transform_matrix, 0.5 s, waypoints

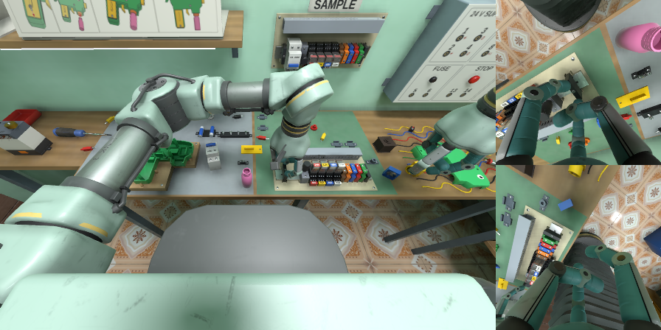R 326 -401 149, 0 0 -100, -100 0 0, 30, tips 0 27 106, 18 11 146, -18 10 146. L 386 -105 58, 0 0 -100, 0 100 0, 32, tips 0 -27 106, 20 -11 146, -20 -11 147. Base. Head 0 55. Camera 97 -3 475, 58 0 -82, 0 -100 0
right matrix: -0.002 -1.000 -0.001 0.326 -1.000 0.002 -0.002 -0.401 0.002 0.001 -1.000 0.149; gripper: 0.030; thumb: 0.000 0.027 0.106; index: 0.018 0.011 0.146; middle: -0.018 0.010 0.146
left matrix: -1.000 0.001 0.005 0.386 0.001 1.000 0.002 -0.105 -0.005 0.002 -1.000 0.058; gripper: 0.032; thumb: 0.000 -0.027 0.106; index: 0.020 -0.011 0.146; middle: -0.020 -0.011 0.147
base: 0.000 0.000 0.000
head: -0.001 0.953

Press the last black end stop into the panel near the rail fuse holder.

right matrix: -0.002 -1.000 -0.001 0.326 -1.000 0.002 -0.001 -0.401 0.001 0.001 -1.000 0.149; thumb: 0.000 0.027 0.105; index: 0.019 0.010 0.146; middle: -0.018 0.010 0.147
left matrix: -1.000 0.006 0.009 0.386 0.006 1.000 0.002 -0.105 -0.009 0.002 -1.000 0.058; gripper: 0.030; thumb: 0.000 -0.028 0.105; index: 0.018 -0.010 0.146; middle: -0.019 -0.010 0.147
head: -0.008 0.953
